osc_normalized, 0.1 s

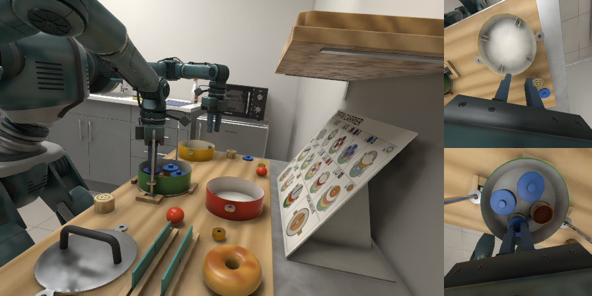R 370 2 884, 0 0 -100, 50 -87 0, 12. L 470 316 949, 0 0 -100, 54 84 0, 29. Base. Camera 650 -600 1127, -14 96 -26, 98 18 11

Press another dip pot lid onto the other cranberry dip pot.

[0.003, -0.004, 0.069, 0.000, 0.000, 0.000, 0.57, 0.118, 0.046, -0.049, 0.006, 0.001, -0.037, 0.47, 0.000, 0.000, 0.000]
